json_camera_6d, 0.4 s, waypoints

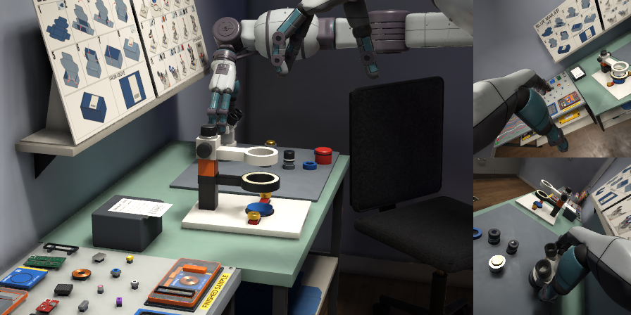R -32 -97 2170, -1 96 28, -24 27 -93, 100, tips 21 -3 154, 29 118 154, 6 119 154. L 148 -148 1282, -1 95 30, 98 8 -21, 119, tips 22 14 152, 30 -130 154, 6 -130 154. Base. Camera 662, 1 -96 -30
{"right": {"position": [-0.032, -0.097, 2.170], "rotation": [0.970, 0.079, -0.229, -0.242, 0.274, -0.931], "gripper": 0.100, "thumb": [0.021, -0.003, 0.154], "index": [0.029, 0.118, 0.154], "middle": [0.006, 0.119, 0.154]}, "left": {"position": [0.148, -0.148, 1.282], "rotation": [0.221, -0.288, 0.932, 0.975, 0.079, -0.207], "gripper": 0.119, "thumb": [0.022, 0.014, 0.152], "index": [0.030, -0.130, 0.154], "middle": [0.006, -0.130, 0.154]}, "base": [0.000, 0.000, 0.000]}

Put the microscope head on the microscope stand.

{"right": {"position": [-0.032, -0.097, 2.170], "rotation": [0.970, 0.079, -0.229, -0.242, 0.274, -0.931], "gripper": 0.082, "thumb": [0.021, 0.007, 0.153], "index": [0.029, 0.107, 0.154], "middle": [0.006, 0.109, 0.154]}, "left": {"position": [0.148, -0.148, 1.282], "rotation": [0.221, -0.288, 0.932, 0.975, 0.079, -0.207], "gripper": 0.119, "thumb": [0.022, 0.014, 0.152], "index": [0.030, -0.130, 0.154], "middle": [0.006, -0.130, 0.154]}, "base": [0.000, 0.000, 0.000]}
